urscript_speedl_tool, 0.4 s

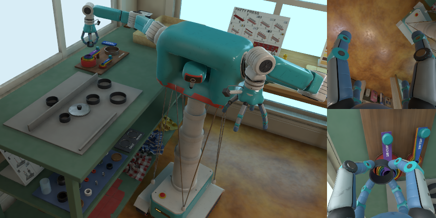R -405 847 1859, -1 100 -1, 28 -1 -96, 39, tips 0 -26 123, 26 0 123, 0 26 123, -27 0 123. L 319 619 842, 0 100 -1, -83 0 55, 126, tips 0 73 123, 73 0 123, 0 -73 123, -73 0 123. Base. Camera 987, 4 58 81, 100 -7 0

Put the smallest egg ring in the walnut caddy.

speedl(in_tool([0.197, -0.119, -0.001, 0.00, 0.00, 0.00]), a=5) # right
rq_move(206) # right
set_thumb([0.000, 0.000, 0.000]) # right
set_index([0.000, 0.000, 0.000]) # right
set_middle([0.000, 0.000, 0.000]) # right
set_ring([0.000, 0.000, 0.000]) # right
speedl(in_tool([-0.001, 0.000, 0.000, 0.00, 0.00, 0.00]), a=5) # left
rq_move(0) # left
set_thumb([0.000, 0.000, 0.000]) # left
set_index([0.000, 0.000, 0.000]) # left
set_middle([0.000, 0.000, 0.000]) # left
set_ring([0.000, 0.000, 0.000]) # left
set_base([0.000, 0.000, 0.000])
